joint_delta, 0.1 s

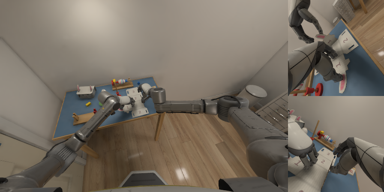R joints 52 38 -81 99 -3 -46 90, 674 -5 104, 29 23 -93, 88 32 35, 42, tips 14 22 134, 25 80 136, 6 80 135, -11 80 131. L joints 22 23 -32 101 39 -64 -31, 621 109 19, 24 5 -97, -38 93 -5, 69, tips 12 -8 134, 25 -94 135, 6 -93 135, -11 -94 131. Torso joints 758. Base. Head -2 48. Camera 133 -4 694, 66 -3 -75, -4 -100 0

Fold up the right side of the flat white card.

R499456500475507495512499t500501499m500499500r500500500 L496500502495506509494499t500498500i500500500m500500500r500500500 B500500500
